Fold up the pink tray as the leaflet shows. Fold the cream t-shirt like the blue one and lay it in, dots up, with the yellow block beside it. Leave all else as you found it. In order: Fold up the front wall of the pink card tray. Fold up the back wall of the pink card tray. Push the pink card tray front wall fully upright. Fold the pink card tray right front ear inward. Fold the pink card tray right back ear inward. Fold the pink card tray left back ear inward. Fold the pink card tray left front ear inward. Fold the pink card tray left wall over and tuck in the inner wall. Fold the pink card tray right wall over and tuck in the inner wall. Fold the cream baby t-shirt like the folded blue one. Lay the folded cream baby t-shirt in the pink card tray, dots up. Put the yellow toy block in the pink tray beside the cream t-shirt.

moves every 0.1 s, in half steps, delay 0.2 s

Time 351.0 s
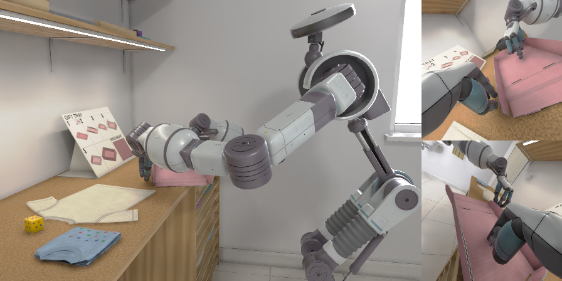C510 R467599663484595474450470419000t530555600i526559653m508554593e584598736 L435596609493596529522529407005t522458654i530435655m506430655e523555492

Ri500501500 L525502490t500494500
L535500486t500498499i500501499m500501499
L538500490t501489496i500507497m500504498
Ri500502501 L543500496t501484494i499511495m501505497
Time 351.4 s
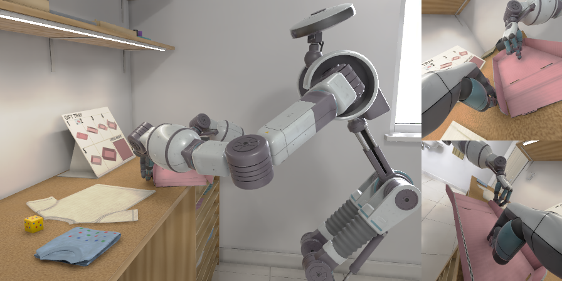C510 R467600663484595474450470419000t530554600i526559653m508554593e584598736 L437596608493596528522529407000t522452654i530435655m506435655e525555490

L547502503t502477491i499515493m501507497
Ri499502501 L549502512t502485495i499510496m500503499e516492479
L549500522t501494498i500505498m500500501
L547500532t501500500i501501500m500498501
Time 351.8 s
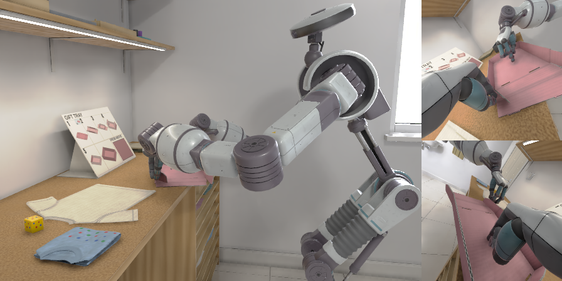C510 R467600663484595475450470419000t530554600i526559654m508554593e584598736 L446596607493596528522529407000t521448652i529436654m506439653e530555485

Ri500501500 L541502541
Ri499500500 L532502549t500500499m500499500
Ri500501500 L526502551
Ri499502501 L516500554t500499499
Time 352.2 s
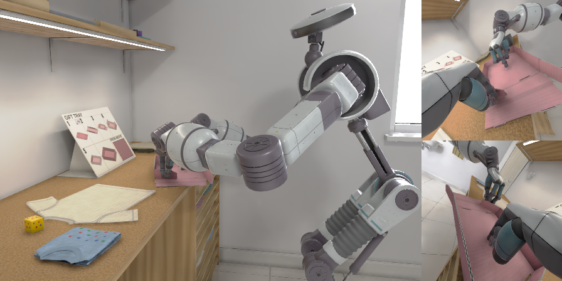C510 R467599663484595474450470419000t530555600i526560654m508554593e584598736 L457596614493596528522529407000t521450653i530435655m506437654e530555484

Ri500501500 L506500557e474508532
L493500555
L485502548
Ri499502501 L479502538
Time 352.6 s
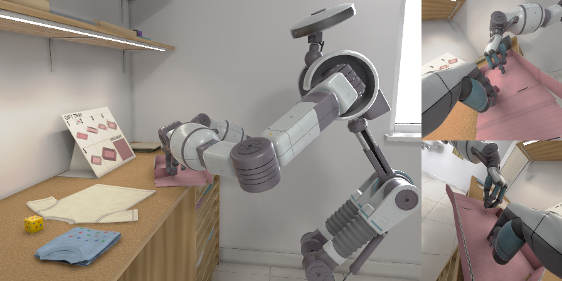C510 R467600663484595475450470419000t530554600i526560654m508554593e584598736 L460596624493596528522529407000t521451652i530436655m506438654e527557489

L480500529
L487500519t500498500
hold
Ri499500500 Lt501497500
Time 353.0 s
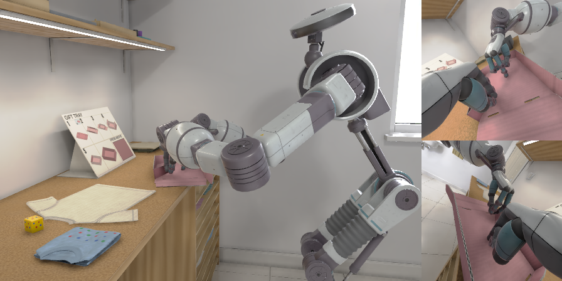C510 R467599663484595475450470419000t530555600i526560654m508554593e584598736 L456596633493596529522529407000t521451652i530436655m506438654e521559497

Ri500499500
hold
Ri500501500
hold
Ri500499500 Li500502499
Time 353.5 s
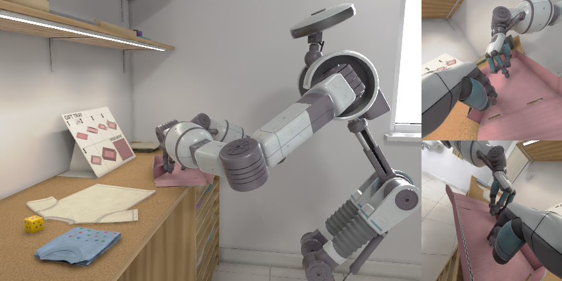C510 R467599663484595474450470419000t530555600i526560654m508554593e584598736 L456596634493596529522529407000t521450653i530435655m506437654e521559497

Ri500499500
hold
hold
hold
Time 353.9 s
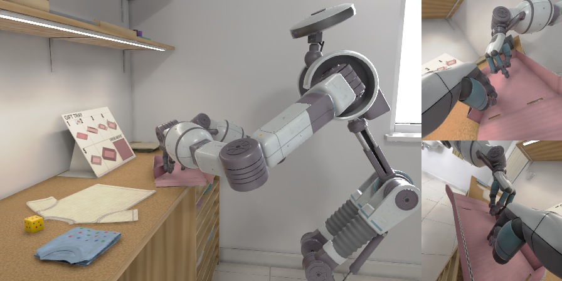C510 R467599663484595474450470419000t530555600i526560654m508554593e584598736 L456596634493596529522529407000t521450653i531435655m506437654e521559497

Ri500501500 Li499503499
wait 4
Ri499502501
hold
Li500502499
